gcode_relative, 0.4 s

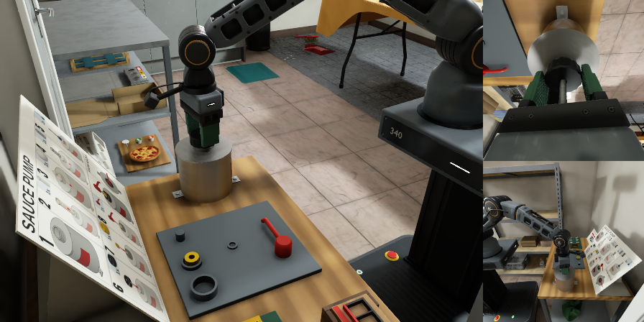R 602 -207 144, 0 0 -100, 4 -100 0, 57. Camera 911 534 577, -40 -74 -54, -87 49 -2

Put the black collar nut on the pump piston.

G91 G1 X0.0 Y0.0 Z-0.4 A0.2 B0.1 C-7.3 S67.1
